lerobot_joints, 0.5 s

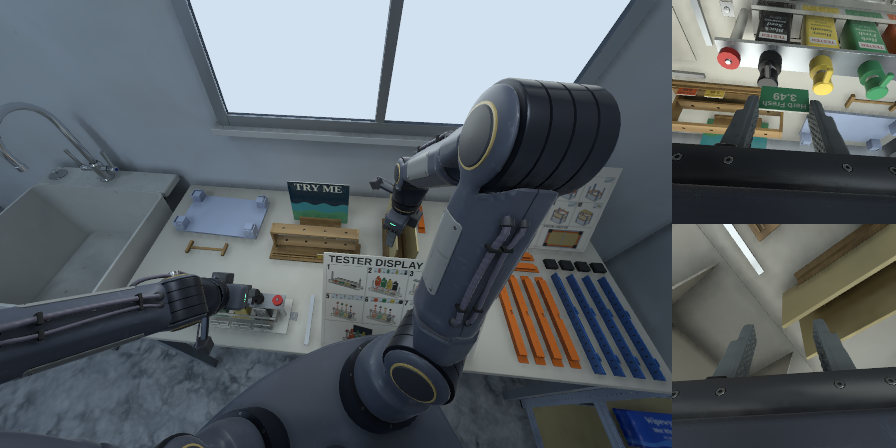R joints -26 17 -56 117 -6 44 -54, 348 -359 212, 0 0 -100, 50 -87 0, 55. L joints 6 22 33 137 -82 26 -114, 366 72 209, 39 -23 -89, 50 86 0, 47. Torso joints 592. Base. Head -25 52. Camera 40 -32 798, 56 -26 -79, -42 -91 0
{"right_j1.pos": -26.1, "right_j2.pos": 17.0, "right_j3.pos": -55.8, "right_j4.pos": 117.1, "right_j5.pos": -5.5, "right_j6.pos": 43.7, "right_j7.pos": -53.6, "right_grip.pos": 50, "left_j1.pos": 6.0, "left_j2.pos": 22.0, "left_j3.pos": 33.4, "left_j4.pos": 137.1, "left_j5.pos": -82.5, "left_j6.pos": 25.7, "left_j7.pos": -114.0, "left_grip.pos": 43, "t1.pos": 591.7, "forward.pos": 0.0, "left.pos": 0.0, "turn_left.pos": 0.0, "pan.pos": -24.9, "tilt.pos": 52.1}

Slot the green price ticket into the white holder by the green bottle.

{"right_j1.pos": -26.1, "right_j2.pos": 17.2, "right_j3.pos": -55.7, "right_j4.pos": 117.1, "right_j5.pos": -5.5, "right_j6.pos": 43.6, "right_j7.pos": -53.5, "right_grip.pos": 50, "left_j1.pos": 27.2, "left_j2.pos": 20.6, "left_j3.pos": 31.4, "left_j4.pos": 144.9, "left_j5.pos": -111.6, "left_j6.pos": 17.3, "left_j7.pos": -104.9, "left_grip.pos": 37, "t1.pos": 591.8, "forward.pos": 0.0, "left.pos": -0.1, "turn_left.pos": 0.0, "pan.pos": -24.8, "tilt.pos": 52.1}
